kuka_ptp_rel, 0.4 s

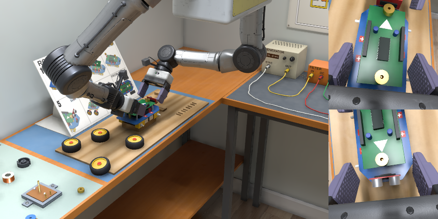R joints -8 3 -6 94 47 -82 92, 338 -90 945, 1 71 -70, 100 -1 0, 80. L joints 38 33 -97 88 -66 16 -83, 340 24 943, -1 -82 -57, -100 1 0, 82. Torso joints 638. Base. Camera -602 1200 1672, 51 -74 -44, -83 -56 -1

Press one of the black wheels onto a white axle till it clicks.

R: PTP_REL {A1 0.81, A2 2.91, A3 -3.24, A4 4.84, A5 -0.93, A6 -3.26, A7 -3.27}
L: PTP_REL {A1 12.97, A2 1.65, A3 -22.30, A4 9.70, A5 0.76, A6 -24.90, A7 14.49}
